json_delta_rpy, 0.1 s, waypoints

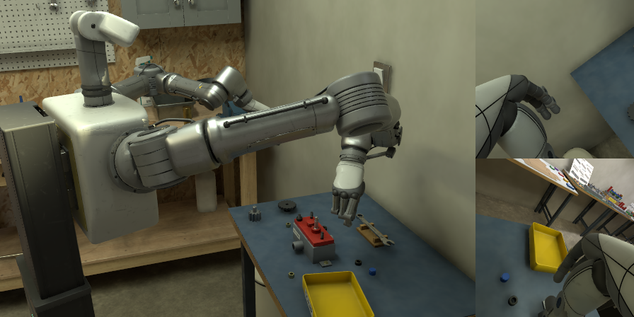R 535 -320 111, -6 -3 -100, -85 -52 7, 11, tips 17 32 122, 18 71 124, 7 46 79, -11 44 69. L 605 126 183, 0 0 -100, -95 31 0, 67, tips 12 -9 134, 26 -92 136, 6 -93 136, -11 -44 71. Base. Camera -232 -1016 692, 50 78 -37, 83 -55 -4

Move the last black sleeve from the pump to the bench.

{"right": {"position": {"x": -34.2, "y": 135.4, "z": 7.3}, "rotation": {"roll": 0.0, "pitch": 0.4, "yaw": 0.0}, "grip": 0.11, "thumb": {"thumb_x": 0.0, "thumb_y": -1.0, "thumb_z": -0.2}, "index": {"index_x": -0.3, "index_y": -0.9, "index_z": -0.1}, "middle": {"middle_x": 0.1, "middle_y": 0.1, "middle_z": 0.2}, "ring": {"ring_x": 0.0, "ring_y": -0.2, "ring_z": 1.3}}, "left": {"position": {"x": 0.6, "y": 0.5, "z": -0.4}, "rotation": {"roll": -0.2, "pitch": -0.2, "yaw": -0.1}, "grip": 0.65, "thumb": {"thumb_x": 0.5, "thumb_y": 0.2, "thumb_z": 0.0}, "index": {"index_x": 0.0, "index_y": -0.2, "index_z": 0.0}, "middle": {"middle_x": 0.0, "middle_y": -0.2, "middle_z": 0.0}, "ring": {"ring_x": 0.0, "ring_y": -0.2, "ring_z": -0.3}}, "base": {"forward": 0.0, "left": -0.1, "turn_left": 0.0}}
